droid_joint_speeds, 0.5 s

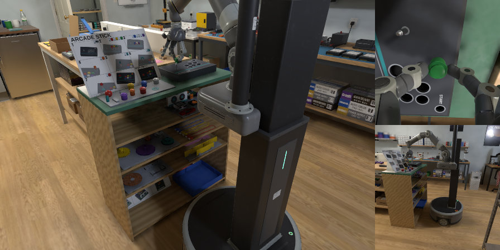R joints 9 41 0 74 -22 78 -36, 708 -109 971, 0 0 -100, 100 8 0, 28, tips 0 -26 175, 30 114 166, 0 25 177, -30 115 165. Torso joints 718. Base. Camera -544 697 1335, 72 -50 -49, -58 -82 -2

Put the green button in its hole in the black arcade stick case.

[0.24, 0.01, -0.03, -0.06, -0.01, 0.07, -0.29, 0.91, 0.000, -0.004, 0.001, 0.000, -0.020, 0.013, 0.000, 0.006, 0.002, 0.000, -0.025, 0.014, 0.000, 0.000, 0.000, 0.000]
